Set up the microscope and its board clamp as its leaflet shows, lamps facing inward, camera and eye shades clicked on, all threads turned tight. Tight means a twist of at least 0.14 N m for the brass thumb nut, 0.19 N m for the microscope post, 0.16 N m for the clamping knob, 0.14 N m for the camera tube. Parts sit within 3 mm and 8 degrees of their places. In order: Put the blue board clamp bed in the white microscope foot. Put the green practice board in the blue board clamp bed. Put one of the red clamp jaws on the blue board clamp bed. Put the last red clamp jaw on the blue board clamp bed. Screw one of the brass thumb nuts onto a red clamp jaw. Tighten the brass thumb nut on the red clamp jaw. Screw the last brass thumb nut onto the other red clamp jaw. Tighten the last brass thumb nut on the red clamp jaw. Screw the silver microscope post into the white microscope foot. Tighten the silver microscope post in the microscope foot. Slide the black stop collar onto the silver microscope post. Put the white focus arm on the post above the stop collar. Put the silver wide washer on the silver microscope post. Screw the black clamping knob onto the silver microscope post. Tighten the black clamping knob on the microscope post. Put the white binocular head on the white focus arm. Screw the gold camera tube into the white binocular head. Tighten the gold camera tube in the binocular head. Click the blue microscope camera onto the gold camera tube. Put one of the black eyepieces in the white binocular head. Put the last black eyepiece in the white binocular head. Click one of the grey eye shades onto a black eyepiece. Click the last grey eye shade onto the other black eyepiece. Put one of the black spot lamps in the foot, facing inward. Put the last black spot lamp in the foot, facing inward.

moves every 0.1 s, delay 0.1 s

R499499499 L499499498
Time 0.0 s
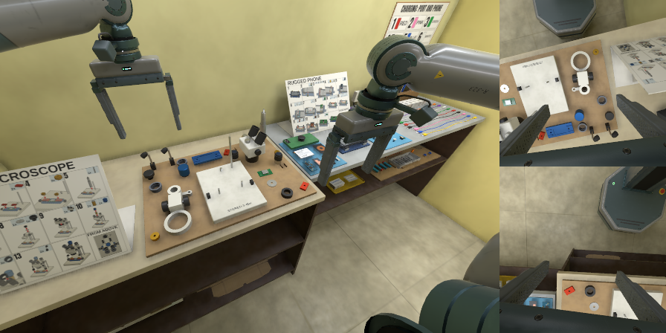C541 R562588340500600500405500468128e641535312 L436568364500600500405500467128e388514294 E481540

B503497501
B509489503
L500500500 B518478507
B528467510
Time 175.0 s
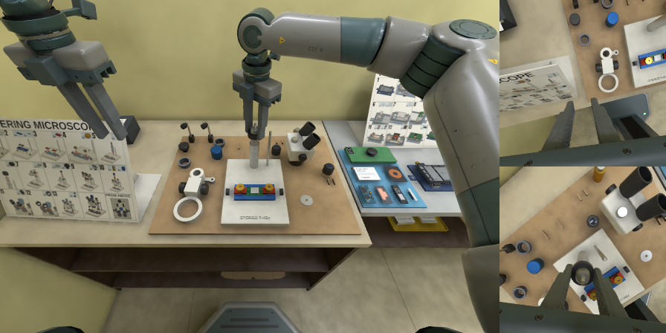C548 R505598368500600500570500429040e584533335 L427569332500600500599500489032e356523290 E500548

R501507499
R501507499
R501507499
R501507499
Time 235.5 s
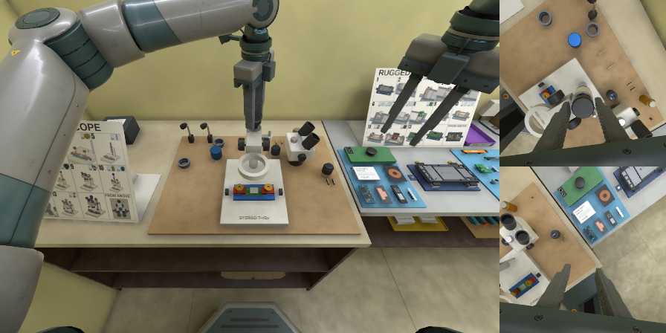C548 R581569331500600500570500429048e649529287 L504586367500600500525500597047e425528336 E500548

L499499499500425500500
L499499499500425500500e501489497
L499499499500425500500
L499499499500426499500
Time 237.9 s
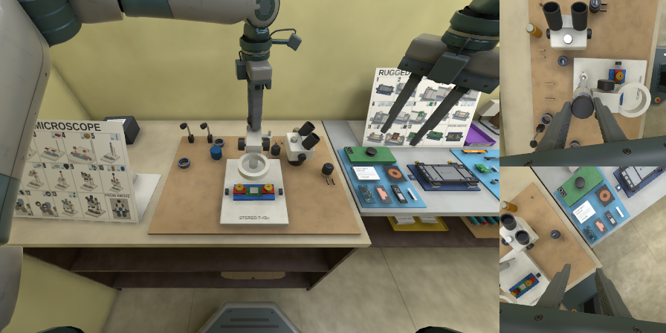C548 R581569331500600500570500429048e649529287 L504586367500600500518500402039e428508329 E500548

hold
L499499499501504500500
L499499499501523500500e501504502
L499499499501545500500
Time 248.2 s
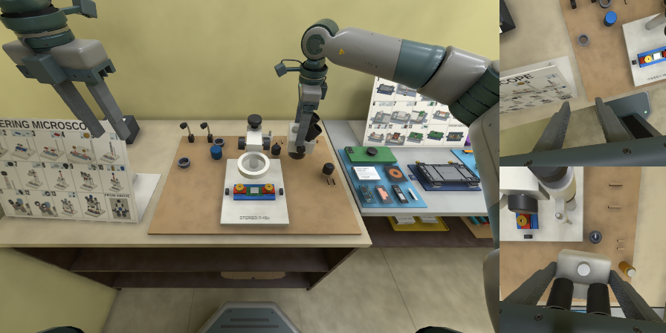C548 R540598374500600499523501597100e609539326 L427568331500600500599500486048e356524291 E500548

R479430477500535500500
R477431476500535500500e483449496
R476434474501535499500e482444493
R471439469501535499500e479445492
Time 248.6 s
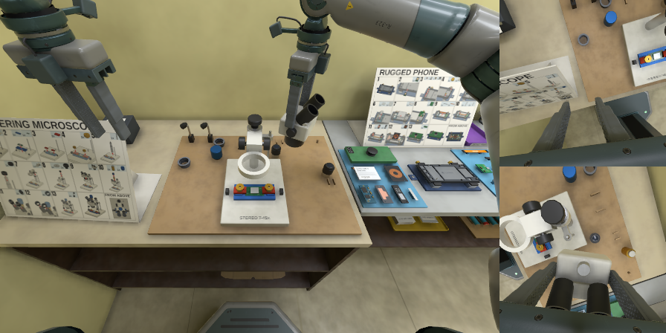C549 R533578368499600499558501582100e605525325 L427569331500600500599500486048e356524291 E500548

R466447463500535499500e477453493
R460460457500535500500e475461495
R456472453500535500500e472466496
R453485450500535500500e471471498
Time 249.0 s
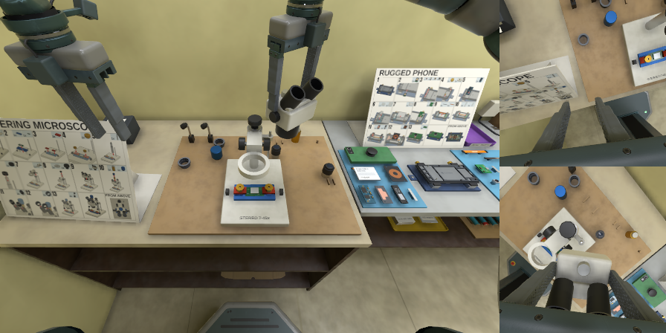C548 R522563357500600500584500554100e598511323 L427569331500600500599500486048e356525291 E500548

R453494450500535500500e469475499
R460507457500533500500e473483501
R470518467500530500500e479492503
R483526480499524500500e487501504
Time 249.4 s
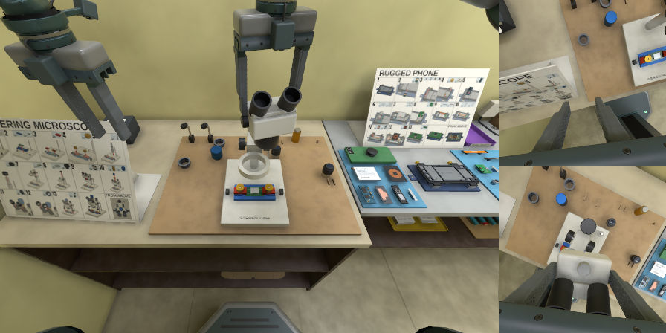C548 R508563343500600501598500520100e590505323 L427569332500600500599500486048e356525292 E500548

R493527490499518500500e494506505
R499519496e497507504
Re499505503
R501501498500502500500
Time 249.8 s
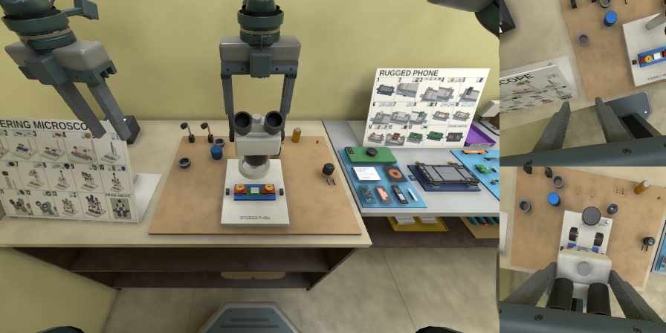C548 R505571339500600500600500500100e589506324 L427569332500600500599500486048e356525291 E500548

hold
hold
hold
R499496500499500500500
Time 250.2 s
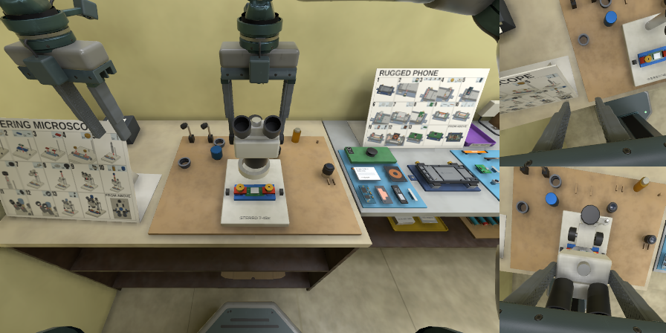C548 R505572339500600501600500499100e589506324 L427569331500600500599500486048e356525292 E500548

R497496501
hold
hold
hold
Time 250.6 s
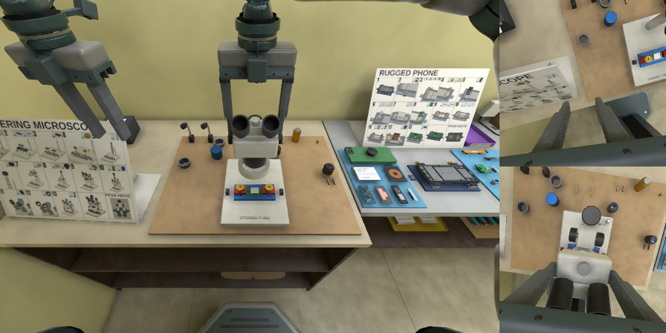C548 R504572340500600500600500499100e587506325 L427569332500600500599500486048e356525291 E500548

hold
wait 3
R501498498
R501500498
R501502498
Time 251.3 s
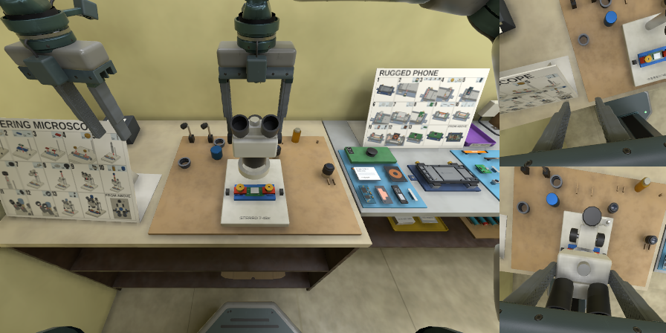C548 R504572340500600500600500499100e587506325 L427569332500600500599500486048e356525291 E500548

R501503498
R501504499
R501504498
R502504499
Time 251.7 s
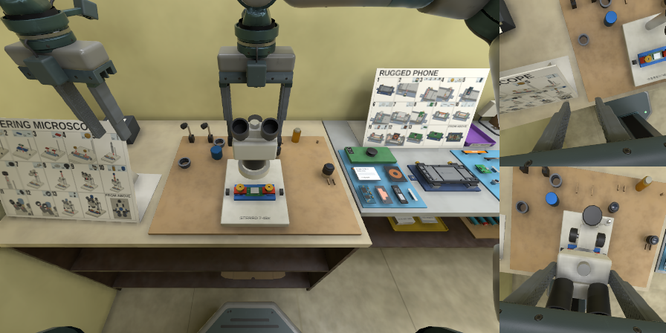C548 R504574340500600500600500499100e587508325 L427569332500600500599500486048e356525291 E500548

R502503498
R503503498
R503504498
R503504499
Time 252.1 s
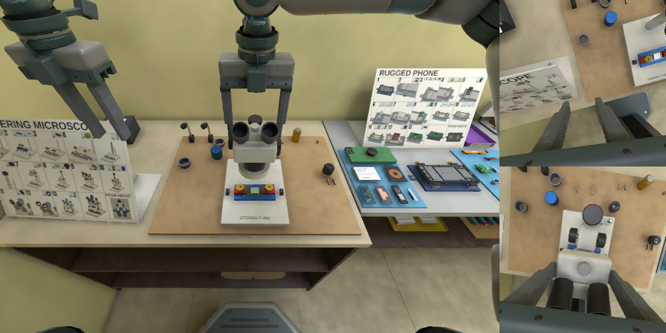C548 R504577340500600500600500499100e588509326 L427569332500600500599500486048e356525292 E500548

R503504499
R504504499
R504504499
R504504499
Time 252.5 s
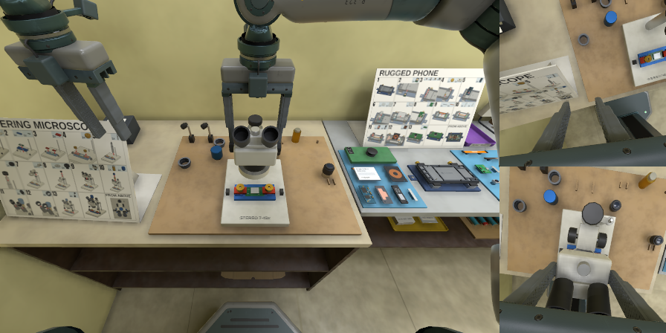C548 R505580340499600500600501499100e589511326 L427569332500600500599500486048e356525292 E500548

R504504499
R504504499
R503504499
R503504499
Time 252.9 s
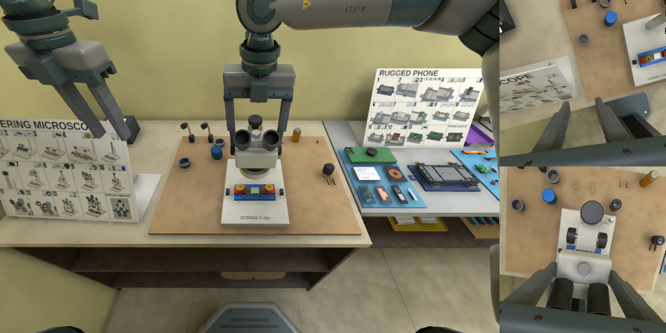C548 R505582340499600500600501499100e590512327 L427569332500600500599500486048e356525292 E500548

R502504499
R502504499
R501504499
R501504499
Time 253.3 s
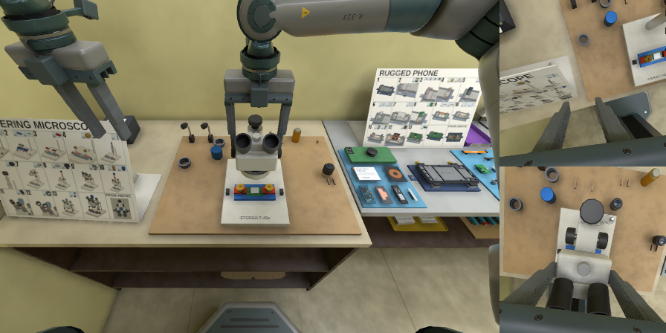C548 R505584340499600499600500499100e590513327 L427569332500600500599500486048e356525292 E500548

R501504499
R501504499
R501504499
R501502499
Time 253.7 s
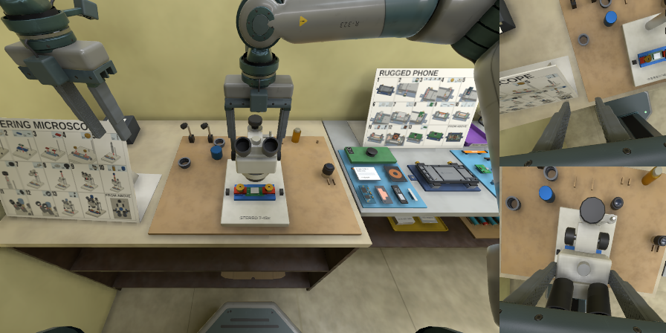C548 R505587340500600500600500499100e589514328 L427569332500600500599500486048e356525292 E500548

hold
hold
R501499499500500500510
R501497499500500500507
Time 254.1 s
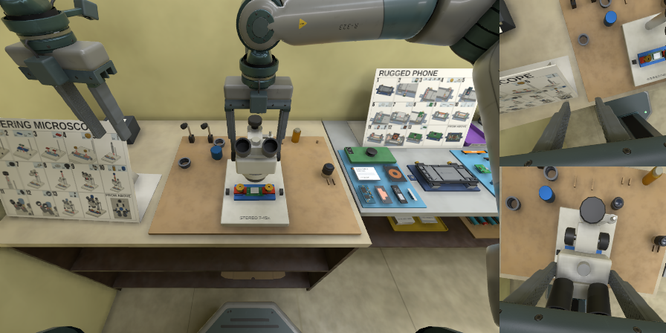C548 R505587340500600500600500499105e589515328 L427569332500600500599500486048e356525292 E500548

R501486498
R501472498
R502454499500499500500e499476490
R503443501500497500500
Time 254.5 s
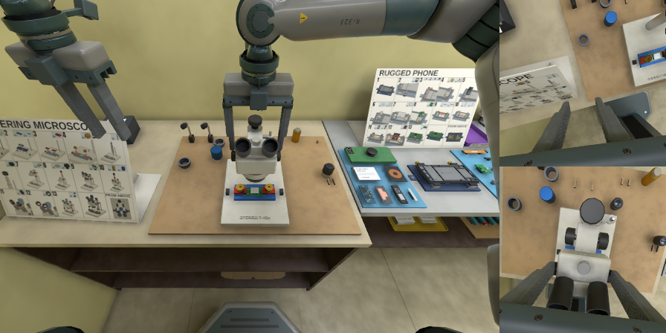C548 R505580340500600500600500499107e589511326 L427569332500600500599500486048e356525292 E500548

R510446512500491500500
R518457524500484500500
R526474537500479500500
R532487545500476500500
